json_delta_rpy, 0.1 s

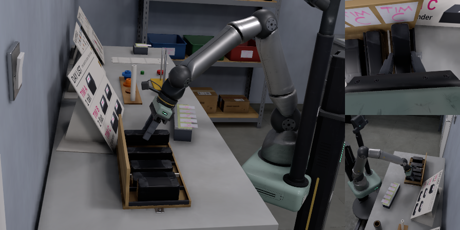R 395 431 872, 35 29 -89, 65 -76 0, 38. Base. Camera -316 1559 1472, 44 -82 -37, -86 -50 8

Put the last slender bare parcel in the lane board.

{"arm": {"position": {"x": -0.9, "y": -0.3, "z": -7.2}, "grip": 0.00}}
